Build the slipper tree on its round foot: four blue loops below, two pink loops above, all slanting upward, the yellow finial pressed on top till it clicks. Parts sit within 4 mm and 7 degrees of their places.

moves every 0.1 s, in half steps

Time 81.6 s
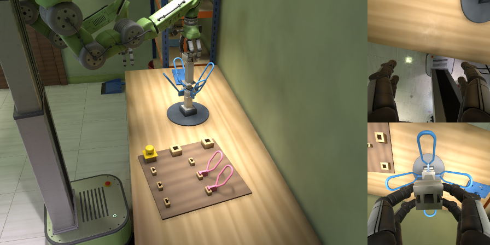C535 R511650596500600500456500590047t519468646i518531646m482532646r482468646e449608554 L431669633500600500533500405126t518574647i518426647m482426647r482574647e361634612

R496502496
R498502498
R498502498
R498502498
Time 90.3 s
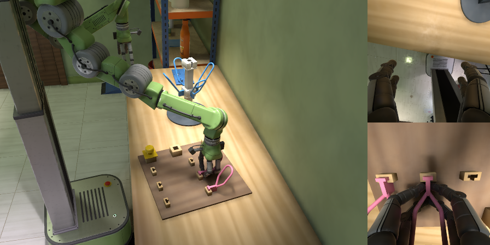C535 R528722484497600498466501594005t519488646i518509647m482506646r482493647e460632504 L431669633500600500533500405126t518574647i518426647m482426647r482574647e361633612

Rt500526486i500463475m500466475r500535475
Rt500526484i500461471m500464472r500537472
Ri500461471m500464472r500537472
R498496500m500464473
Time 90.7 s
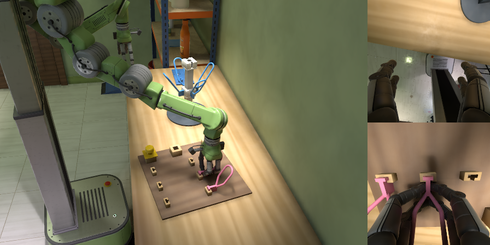C535 R528722484497600498466501594001t519491645i518508646m482504645r482495645e460633504 L431669633500600500533500405126t518574647i518426647m482426647r482574647e361633612

R498490500r500537473
R498484500
R498476500
R498470500
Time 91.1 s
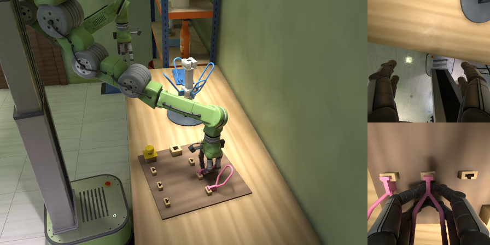C535 R528719484498600499466501594001t519491645i518508646m482504645r482495645e459632504 L431669633500600500533500405126t518574647i518426647m482426647r482574647e361633612

R498468500
R498470500
R496476502
R496486502
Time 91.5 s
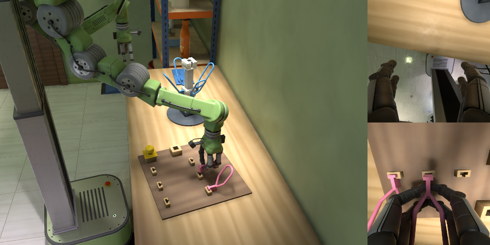C535 R528714484498600498466501594001t519491645i518508646m482504645r482495645e458632505 L431669632500600500533500405126t518574647i518426647m482426647r482574647e361633612

R498492502
hold
hold
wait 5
R494490510500498500500
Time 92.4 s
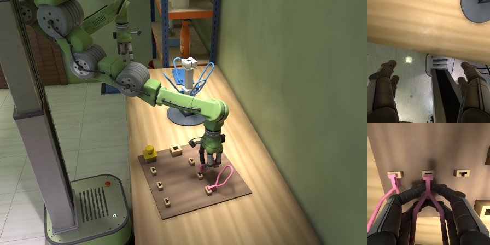C535 R528713484497600498466501594001t519491645i518508646m482504645r482495645e458631505 L431669633500600500533500405126t518574647i518426647m482426647r482574647e361633612

R493480522500494500500
R489466544500486500500
R486452564500480500500
R482440585500472500500
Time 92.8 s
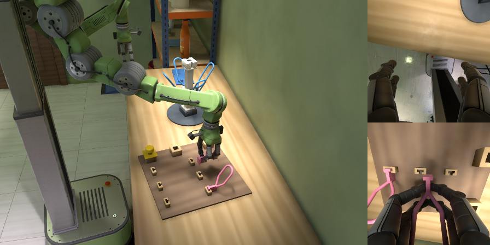C535 R527707492498600498457501590001t519491645i518508646m482504645r482495645e453632509 L431669632500600500533500405126t518574647i518426647m482426647r482574647e361633612

R481432597500468500500
R479428605500466502500
R479426607500464502500
R479426605502464502500
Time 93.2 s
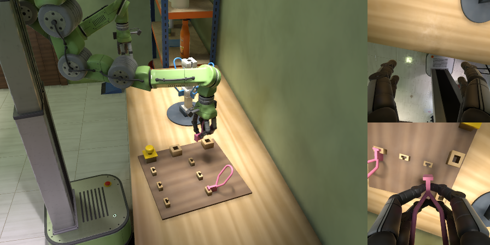C535 R523693513499600497437501578001t519491645i518508646m482504645r482495645e447630518 L430669633500600500533500405126t518574647i518426647m482426647r482574647e361633612

R479424603502462502500
R479422601502462502500
R477422601500462502500
R477422601500462502500
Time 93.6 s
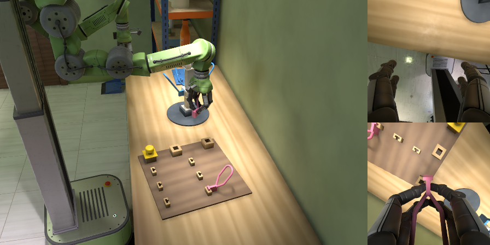C535 R519677534500600497419501558001t519491645i518508646m482504645r482495645e443624526 L431669633500600500533500405126t518574647i518426647m482426647r482574647e361633612

R475418599502460502500
R475414595502458502500
R473414593500456504500
R471416593500450504500e507454540
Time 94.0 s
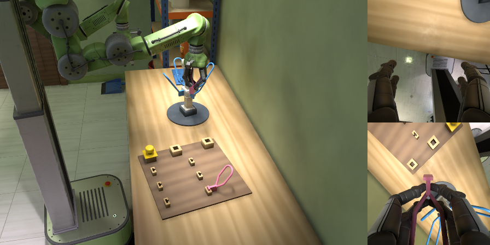C535 R514660554499600497405500532001t519491645i518508646m482504645r482495645e442614534 L431669633500600500533500405126t518574647i518426647m482426647r482574647e361633612

R471420595500446502500e507462542
R471434605502444502500e507466548
R471452613502446502500
R473468619500448502500
